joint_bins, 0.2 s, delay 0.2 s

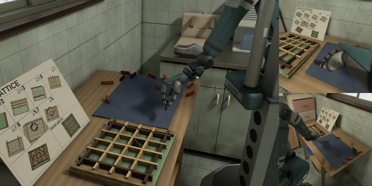R joints -98 22 130 -24 45, -53 523 89, -47 29 -83, 43 90 7, 0, tips 15 38 124, 17 56 126, 6 42 63. Torso joints 545. Base. Camera -1072 784 662, 88 -13 -45, -13 -99 1

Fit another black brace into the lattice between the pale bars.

128 128 128 128 128 0 128 128 128 128 128 128 128 128 128 128 123 128 127
